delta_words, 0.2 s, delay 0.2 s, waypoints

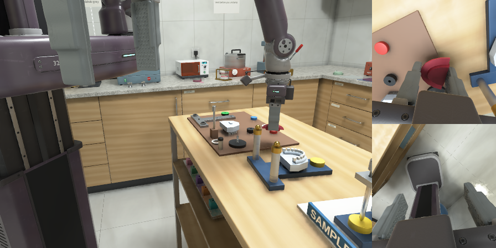R -69 22 256, 0 100 0, -44 0 -90, 94. L 255 248 696, 1 100 0, -34 1 -94, 41. Base. Camera 1187, -1 33 95, 100 3 0

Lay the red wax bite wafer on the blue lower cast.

R right 0 tipaway 0 L right 4 up 4 near 39 cw 17 close 5 B500500500
